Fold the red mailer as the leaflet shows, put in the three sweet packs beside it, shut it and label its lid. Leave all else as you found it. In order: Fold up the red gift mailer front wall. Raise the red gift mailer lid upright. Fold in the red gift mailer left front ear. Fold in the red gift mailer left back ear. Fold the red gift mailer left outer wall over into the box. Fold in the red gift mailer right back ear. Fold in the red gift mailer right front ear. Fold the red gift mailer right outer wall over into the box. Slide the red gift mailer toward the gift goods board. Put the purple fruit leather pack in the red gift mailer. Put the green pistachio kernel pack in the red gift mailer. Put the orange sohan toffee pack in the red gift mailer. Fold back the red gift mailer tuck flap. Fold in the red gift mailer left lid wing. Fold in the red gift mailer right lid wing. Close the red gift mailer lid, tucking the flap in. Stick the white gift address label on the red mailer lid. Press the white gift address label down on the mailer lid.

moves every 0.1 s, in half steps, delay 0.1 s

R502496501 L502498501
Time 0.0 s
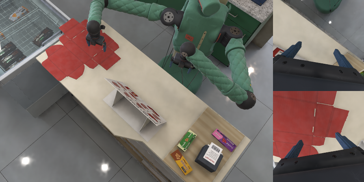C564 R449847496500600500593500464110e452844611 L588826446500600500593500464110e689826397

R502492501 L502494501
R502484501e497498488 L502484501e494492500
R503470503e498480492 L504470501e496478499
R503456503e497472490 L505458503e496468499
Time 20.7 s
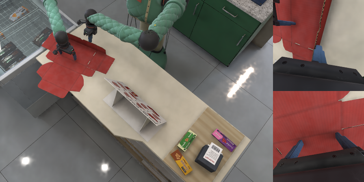C564 R393874495500600499408500540110e356825615 L432860515485593467538536585000e534768460

L484532461485500506500
L489530474493500504500
L496524485
L497520490
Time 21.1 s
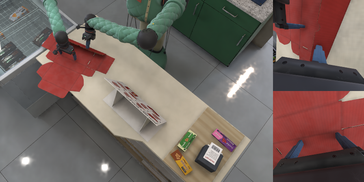C564 R393874495500600499408500540110e356825615 L428865508481589458536546581000e532768461

L497520490
L498520492
hold
hold
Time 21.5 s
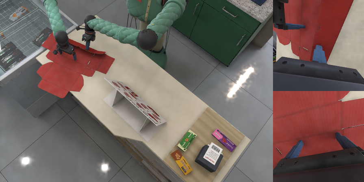C564 R393874495500600499408500540110e356825615 L428866507481589458536546581000e532769461

hold
hold
hold
hold
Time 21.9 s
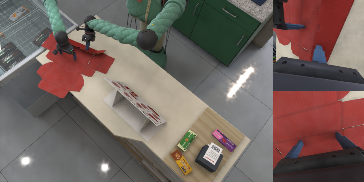C564 R393874495500600499408500540110e356825615 L428867506481589458536546581000e532770461

R491496506502500499470
R475474508
R453438510499500498500
R440412509497502495500
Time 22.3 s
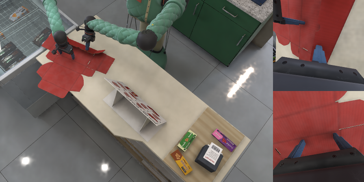C564 R389871495500600500408500540080e355823617 L427867506481589458536546581000e532770461

R427416496492502486500
R420434479490500476500
R412444465485500467500
R411450459484500461500
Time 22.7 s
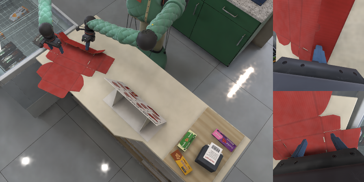C564 R372855493514599494410515540080e354819621 L427867506481589458536546581000e532770461

R412454457481500459500
R415462452479500458500e507510457
R427490442477500452500e514530436
R437514432475502444500e524554417
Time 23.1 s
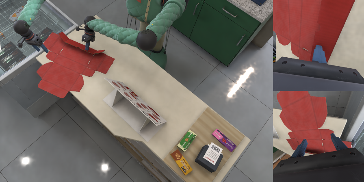C564 R352846483545587480420549535080e356822613 L427867506481589458536546581000e532769461

R448538427475502443500e533566398
R452544426473500443500e544560381
R469556436477500450500
R491568449482500463500
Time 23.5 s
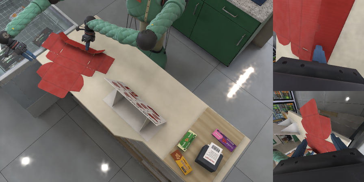C564 R340854467576555466449583523080e363834593 L427867506481589458536546581000e532769461

R508568467491500480500
R520554482496502493500
R519534495 L502508501
R510512499500500500500
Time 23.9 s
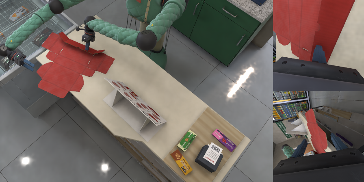C564 R340867461583542463462591517080e367840587 L427867506481589458536546581000e532769461

hold
hold
hold
Re509490473
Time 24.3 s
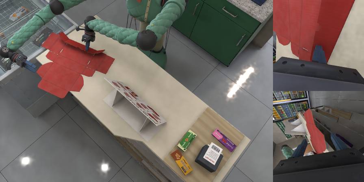C564 R341868461583542463462591517080e367841586 L427867506481589458536546581000e532769461

Re504474476
Re500464477
Re502464475
Re504468474
